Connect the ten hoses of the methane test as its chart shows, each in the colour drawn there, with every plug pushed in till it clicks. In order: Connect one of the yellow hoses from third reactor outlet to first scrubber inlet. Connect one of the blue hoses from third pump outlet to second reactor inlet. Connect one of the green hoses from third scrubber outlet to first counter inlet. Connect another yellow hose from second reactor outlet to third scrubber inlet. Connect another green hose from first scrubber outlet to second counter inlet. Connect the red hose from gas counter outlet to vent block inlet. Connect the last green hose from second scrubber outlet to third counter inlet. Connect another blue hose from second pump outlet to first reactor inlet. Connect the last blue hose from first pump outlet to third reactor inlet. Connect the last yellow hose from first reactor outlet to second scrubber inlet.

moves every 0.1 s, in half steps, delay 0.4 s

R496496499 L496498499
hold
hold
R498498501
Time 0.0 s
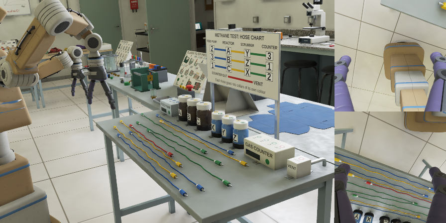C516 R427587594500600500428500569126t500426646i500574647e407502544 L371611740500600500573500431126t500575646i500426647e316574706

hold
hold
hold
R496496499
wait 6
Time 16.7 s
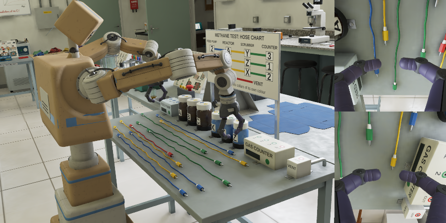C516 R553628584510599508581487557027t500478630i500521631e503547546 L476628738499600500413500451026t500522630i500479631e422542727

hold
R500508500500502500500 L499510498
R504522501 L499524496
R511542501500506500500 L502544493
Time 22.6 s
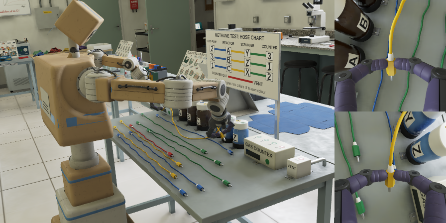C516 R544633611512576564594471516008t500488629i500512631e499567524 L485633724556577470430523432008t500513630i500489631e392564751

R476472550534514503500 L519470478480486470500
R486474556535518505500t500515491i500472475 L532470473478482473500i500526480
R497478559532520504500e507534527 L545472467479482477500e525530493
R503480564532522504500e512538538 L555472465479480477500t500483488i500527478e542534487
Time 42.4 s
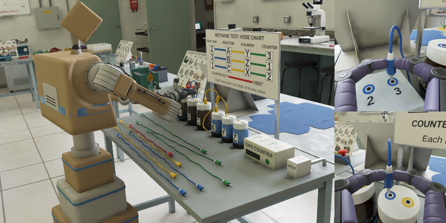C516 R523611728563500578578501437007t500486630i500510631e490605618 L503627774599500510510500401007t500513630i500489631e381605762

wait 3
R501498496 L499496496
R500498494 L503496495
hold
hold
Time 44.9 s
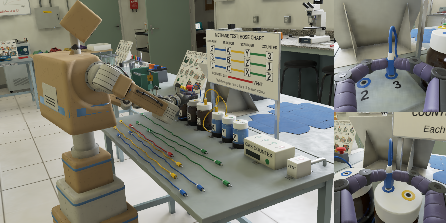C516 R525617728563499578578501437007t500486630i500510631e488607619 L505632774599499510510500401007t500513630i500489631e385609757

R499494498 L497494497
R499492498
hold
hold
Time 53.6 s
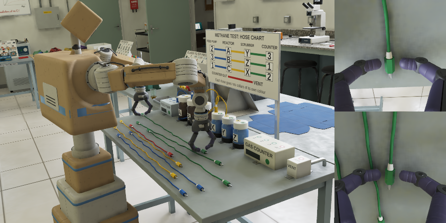C516 R526656622500600500590500545026t500478630i500521630e508560578 L451657776500600500410500457026t500522630i500479631e403563764

Rt500501500i500499500 L498496499t500499500i500502500
Rt500505500i500495500 Lt500495500i500505500
Li500505500
Rt500504500i500495500 Lt500496500i500505500
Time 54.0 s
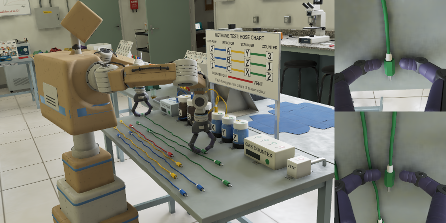C516 R526657622501600500590500545026t500478630i500521630e508560578 L450658776500600500410500457026t500522630i500479631e403564764

Rt500503500i500495500 Lt500497500i500505500
Ri500495500 Lt500497500i500505500
Rt500503500i500495500 Lt500497500i500505500
Rt500503500i500495500 Lt500501499i500501499
Rt500504500i500498500 Lt500494496i500512493
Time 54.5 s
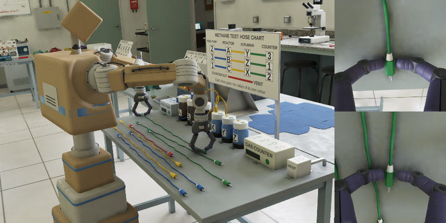C516 R526657622501600500590500545016t500483630i500516630e508560578 L451658776500600500410500457016t500517630i500485631e403563764

Rt500502498i500495497 Lt500487491i500521485
Lt500483489i500525481
Rt500503498i500493497 Lt500486491i500521485
Rt500504498i500493497 Lt500484490i500524484
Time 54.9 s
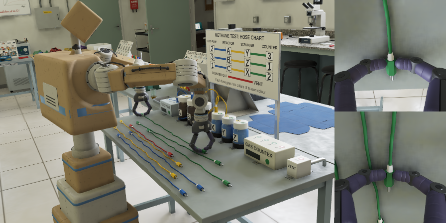C516 R526657622501600500590500544009t500486630i500512631e508560578 L451657776500600500410500457012t500516630i500487631e403563764

Rt500505498i500493497 Lt500483489i500524483
Ri500492496
Rt500506497i500491495
Ri500490495
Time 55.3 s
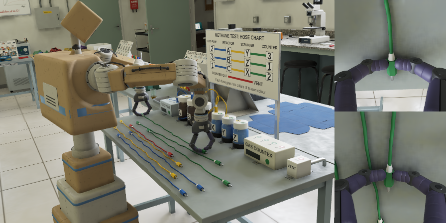C516 R526657622501600500590500544009t500486630i500511630e508560578 L451658776500600500410500457008t500514629i500490629e403563764

R496494501t500507497i500489494 L498494499499498498500
R497488503502502501500 L497488497
R494476508506502500500t500508496i500488493e498486494 L500478492498498494500
R491464513513502501500t500508495i500487492 L503464487495498489500e479476516
R487458522519502501500i500486491 L507458480491496482500
R486456533525504502500 L512454474487494476500
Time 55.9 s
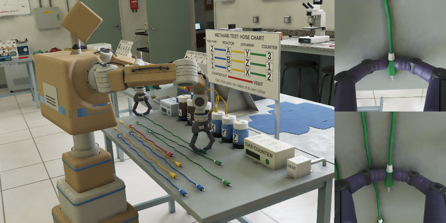C516 R526657622501600500590500544008t500486630i500511631e508560578 L451657776500600500410500456007t500514629i500490630e402563764

R485458543532506502500t500510494i500484490 L515458471484492473500
R484460548535506501500 L519462470483490469500
R484462550536506503500i500483489 L520464468483490467500
R484464550536506503500t500511493i500482488 L522464465483492467500
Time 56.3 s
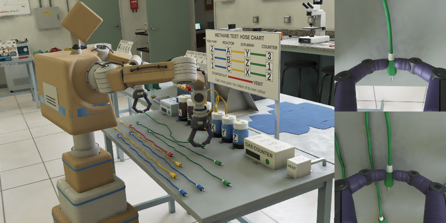C516 R525650625500600509590496543008t500486630i500511631e507557573 L452651773509600497411506454007t500514630i500490630e396559768

R483466552538506502500 L522466467482492465500
R482466550538506502500t500512492i500481487 L522468467482492465500
R482466550538506502500 L522466467482490465500
R483466552538508502500t500513492i500480486 L522466465482490465500e459522509
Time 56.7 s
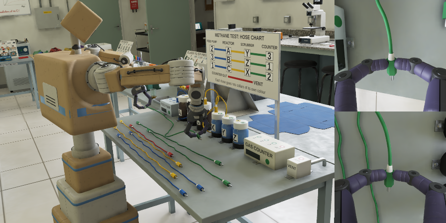C516 R522642636500594533592487537008t500486630i500511631e504558564 L457642766531594487418520447007t500514630i500490630e383559775

R483466552538508502500i500479485 L522466465483492467500
R483466552540506502500 L522466465482492465500
R483466552540506502500t500514491i500478484 L522468465482490465500
R483466552537506500500e501516502 L522468465482490465500
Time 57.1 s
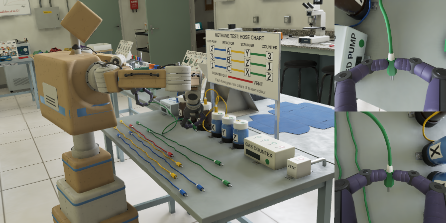C516 R518635648501582558594480528008t500487630i500511631e501561557 L464635758555581479428532438007t500514630i500490630e372564778

R484470550535508501500t500515490i500476482 L523468469483490467500
R486470549534508503500 L523470469483486469500
R490474546531508506500 L522472473482482472500
R494476545529510507500t500516489i500475480 L520476476479478477500
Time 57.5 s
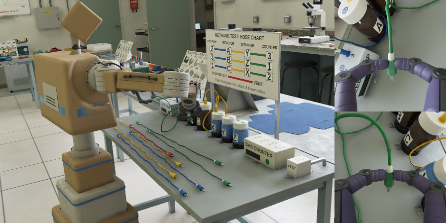C516 R515627661503562578596475516008t500487630i500511631e499566554 L469627751574562475442540429007t500514630i500490630e364569779

R495478543525512508500 L520478480480476479500
R496478540521514509500t500517488i500474479 L521478480480474479500
R496478540521514509500 L521478480478474479500e525538487
R496478540522512506500 L521476478478474481500e531540483
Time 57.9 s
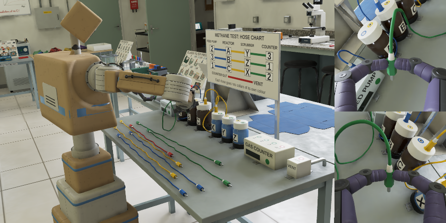C516 R513620672507542590597475504007t500487630i500511631e500570556 L475620744588541477460541418007t500514630i500490630e361577778

R497478542522512506500 L521478480480474480500
R497478542521512509500 L521478480480474480500
R495478543521512509500 L521478480478474481500
R494478541521512509500 L521476480478474481500
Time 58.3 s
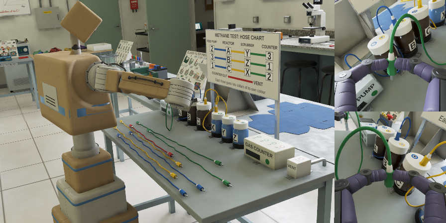C516 R513616681513527595598482491007t500487630i500511631e503575562 L480616741596525489481531407007t500514630i500490630e365585776

R496480538519512507500 L520478480480476480500
R497482534518512506500e502528545 L518480483483478484500
R497484526514508505500e500520537 L513484486488482487500
R496488518509504504500 L508490490494488491500
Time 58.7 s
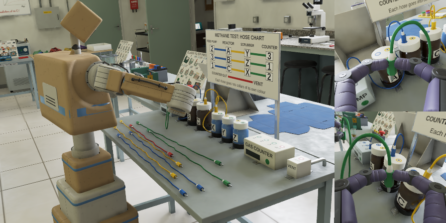C516 R513611691521513597598491481008t500487630i500511631e504582570 L486611737599511505503516401007t500514630i500490630e372597770

L502492493497492495500
R497496503502502499500i500473478
hold
hold
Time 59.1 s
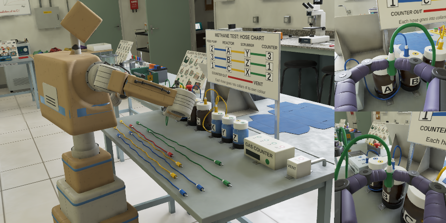C516 R513607699527502596596499473008t500487630i500511631e504588579 L490607734598502520520502402007t500514630i500490630e381608759

hold
hold
hold
L499496498
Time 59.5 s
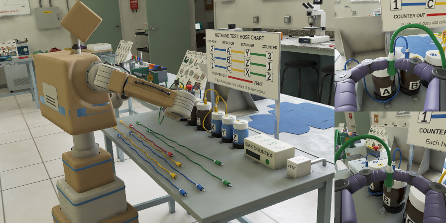C516 R513607700529500596596500471008t500487630i500511631e504590581 L490607733597500523523500403007t500514630i500490630e383610756

hold
hold
hold
R498496499 B500497499
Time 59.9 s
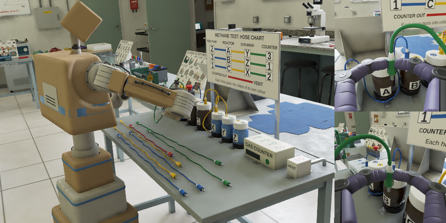C516 R513607700529500596596500471008t500487630i500511631e504590581 L490607733597500523523500403007t500514630i500490630e383610756

Lt500483487i500524483 B500489494
B500478488
Lt500482488i500527481 B500467482
B499456476
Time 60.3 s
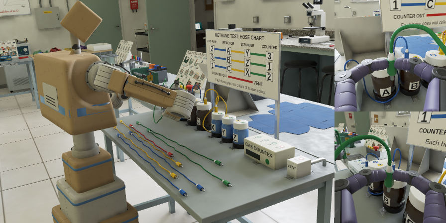C516 R513607700529500596596500471008t500487630i500511631e504590581 L491606733597500523523500403007t500514630i500490630e383610756

B499448472
B499441468
Lt500481487i500527479 B499437466
B499436465
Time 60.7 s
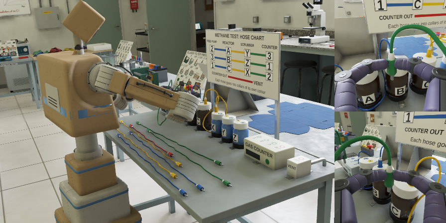C516 R521606685533500594594500467008t500487630i500511631e507590569 L501606720598500519519500402007t500514630i500490630e392610749

B498435465
B498436465
B499441468
B499447472
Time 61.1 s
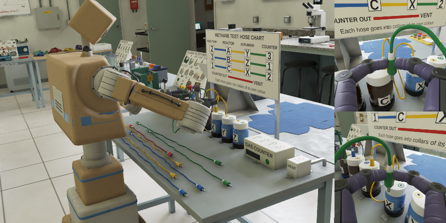C516 R539607650542500591591500458008t500487630i500511631e512590537 L521606686600500509509500400007t500514630i500490631e416610727

B499454476
B499465481
B500475486
B500486492
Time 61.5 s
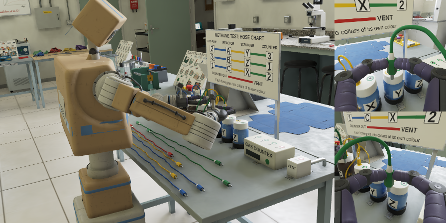C516 R553607612551500586586500449008t500487630i500511631e515590502 L539606650600500499499500400007t500514630i500490631e438610701

hold
hold
hold
hold
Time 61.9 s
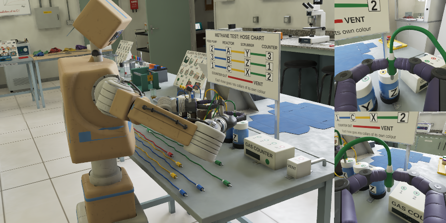C516 R558606592555500583583500445008t500487630i500511631e515590482 L547606630600500494494500400007t500514630i500490631e450610685

hold
hold
hold
hold
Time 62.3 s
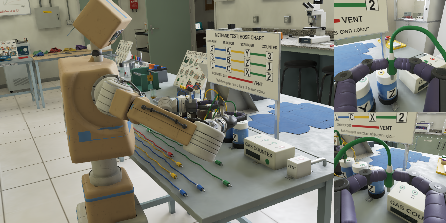C516 R558606592555500583583500445008t500487630i500511631e515590480 L547606630600500494494500400007t500514630i500490631e451610683

hold
hold
R509508504 L504502501
R522522506 L513508501
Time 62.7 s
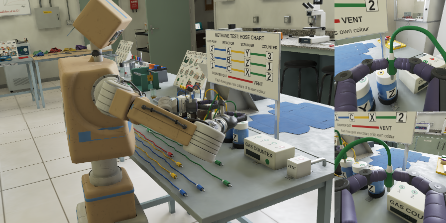C516 R558607591556500583583500444008t500487630i500511631e515590480 L547606630600500494494500400007t500514630i500490631e451610683

R542540511 L523516502
R559554517 L534520503
R564558524 L542524503500502500500
R561552527500502500500e507526564 L544522503
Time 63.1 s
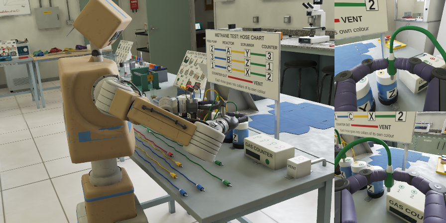C516 R560608592556500583583500444008t500487630i500511631e515590480 L548607630600500494494500400007t500514630i500490631e451610683

R551536536e506524567 L548518500
R539522543e499528565 L549514497
R531514546t500518487i500473479e492530562 L549512497
R528510544e490526563 L547508496
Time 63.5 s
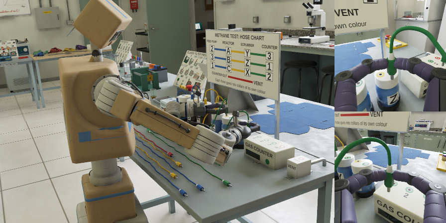C516 R573620596555500583583500445008t500487630i500511631e516595489 L557613631600500493493500400007t500514630i500490631e454610681

R519506532e491518550 L534504497
R510504522e493510535 L522502498
L508498498
R499496502 L500498500
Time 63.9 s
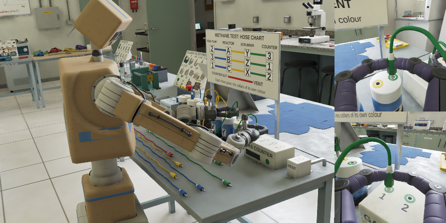C516 R582626605556500583583500444008t500487630i500511631e516601503 L568616630600500493493500400007t500514630i500490631e459609676

hold
hold
hold
hold
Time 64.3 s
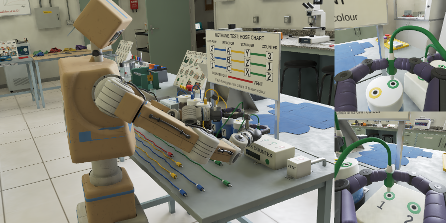C516 R585627609556500583583500444008t500487630i500511631e514604510 L573617630600500493493500400007t500513630i500490631e462608672

R498496499 L498496499
R499496496
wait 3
R496500499 L498502499
R496506499 L496508499
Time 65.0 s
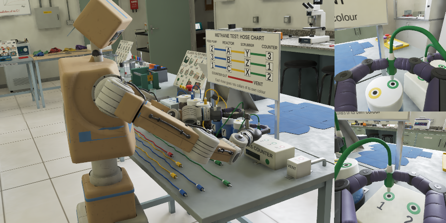C516 R585627609556500583583500444008t500487630i500511631e515604510 L573617629600500493493500400007t500513630i500490631e462608672

R498506501e490512511 L496508499
R498504501e490514511 L498504499
R496506499e492510510 L498504499
R498508499e492510510 L496508499
R498510501e491510513 L496512499
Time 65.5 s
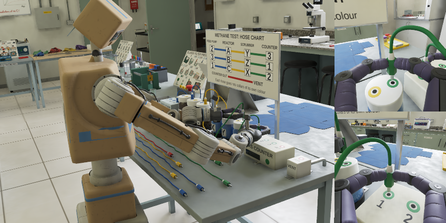C516 R585628609556500583583500444008t500487630i500511631e514604510 L573618629600500493493500400007t500513630i500490631e462609672

R496512501e492510515 L498514499
R496518499 L498518499
R496524499 L498522501
R498522499 L498522501
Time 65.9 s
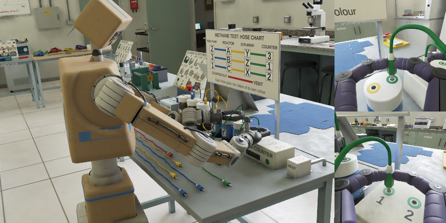C516 R585630609556500583583500444008t500487630i500511631e512607511 L573620629600500493493500400007t500513630i500490631e461609671

R498524499 L496526499
hold
R498518499 L498514501
R498502499 L498502501e503494505
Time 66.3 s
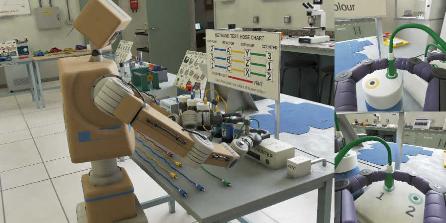C516 R585632609556499583583500444007t500487630i500511631e511609513 L573623629600499493493500400007t500513630i500490631e461610669

R496494499 L498494501e504492507
R496492499 Le501496504
L496494499
hold
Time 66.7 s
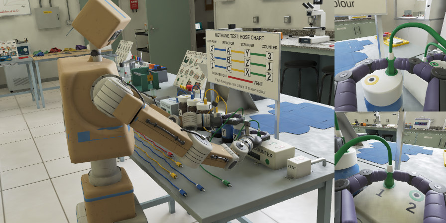C516 R585634609556499583583500444007t500487630i500511631e510609515 L573624629600499493493500400007t500513630i500490631e461611668

hold
hold
Rt500514491i500478485 Lt500485490i500523484
Rt500505497i500491496 Lt500495497i500509496
